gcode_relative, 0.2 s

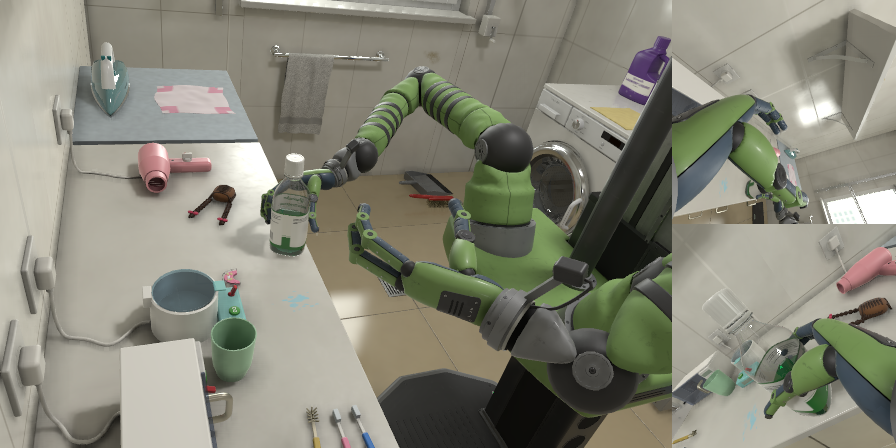R 521 -239 82, 41 83 -37, 90 -44 1, 81, tips 14 -2 147, 22 94 144, 6 95 144. L 520 164 375, -11 -99 11, -98 12 13, 98, tips 15 16 144, 23 -97 144, 6 -97 144. Camera 822 614 704, -35 -75 -56, -94 32 15

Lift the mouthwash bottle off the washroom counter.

T1 G91 G1 X3.4 Y4.6 Z11.2 A-0.3 B-0.3 C0.9 S65.9
T2 G91 G1 X-0.6 Y-17.7 Z-0.4 A4.2 B-5.5 C-8.4 S79.4
T2 M100 (thumb) 0.1 -5.7 -2.4
T2 M100 (index) 0.0 7.9 0.0
T2 M100 (middle) 0.0 7.6 0.0
